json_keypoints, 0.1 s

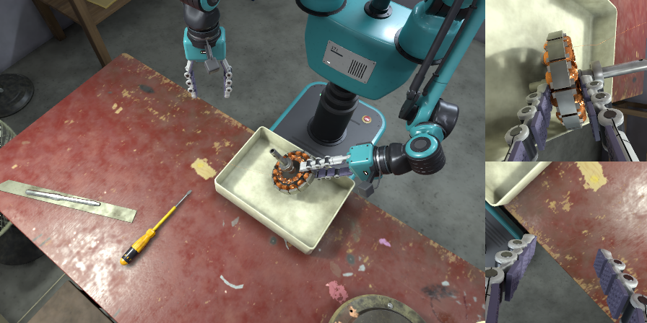R 612 -174 204, 5 4 -100, 61 -79 0, 66. L 591 125 88, 34 -72 -60, 25 -55 80, 31. Camera 999 206 830, -39 -28 -88, -59 80 0
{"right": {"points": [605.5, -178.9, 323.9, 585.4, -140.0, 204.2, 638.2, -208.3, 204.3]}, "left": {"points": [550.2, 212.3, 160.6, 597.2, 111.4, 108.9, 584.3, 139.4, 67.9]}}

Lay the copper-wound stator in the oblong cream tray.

{"right": {"points": [621.3, -169.8, 330.8, 601.3, -130.1, 211.3, 661.5, -192.0, 211.9]}, "left": {"points": [549.7, 213.3, 150.8, 598.7, 107.4, 106.9, 581.9, 143.6, 52.5]}}
